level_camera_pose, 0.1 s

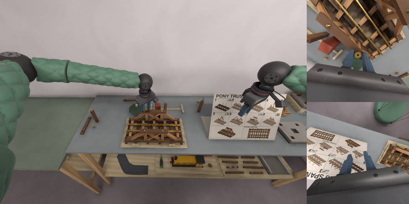R 436 436 388, 0 100 0, -89 0 -46, 34. L -48 569 535, 0 100 0, -85 0 -53, 26. Base. Head 1 43. Camera 1599, 0 69 73, 100 0 0
R609609347500600500411500454034 L488642384500600500415500447026 B500500500 E500500

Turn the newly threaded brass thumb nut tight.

L488642384500600499450499413026 E499500
